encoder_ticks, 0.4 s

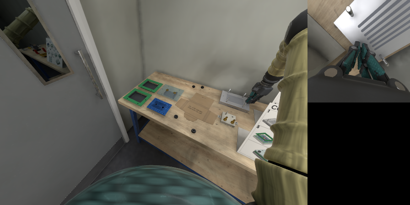R joints 126 20 -36 76 24 -52 33, 736 -725 54, 1 -1 -100, 100 8 1, 6. Torso joints 595. Base. Camera 132 2 597, 72 3 -70, 4 -100 0
3485,2272,1634,2916,2319,1460,2429,6,595,0,0,2048

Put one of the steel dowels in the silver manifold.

3484,2273,1635,2914,2319,1459,2429,24,595,0,0,2048
